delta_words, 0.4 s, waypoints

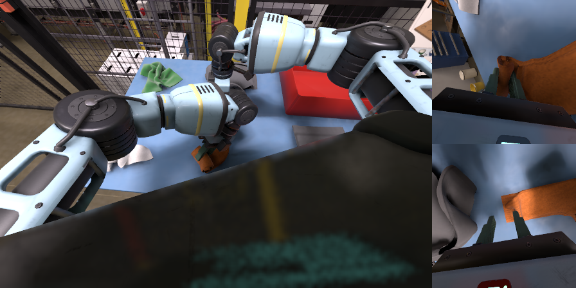R 20 426 408, -1 100 -1, -3 -1 -100, 38. L -48 462 188, -56 74 -37, 62 67 40, 22. Base. Head -17 63. Camera 490, 0 89 45, 100 0 0

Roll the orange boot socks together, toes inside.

R right 0 tipaway 0 L right 1 up 1 open 1 B500500500
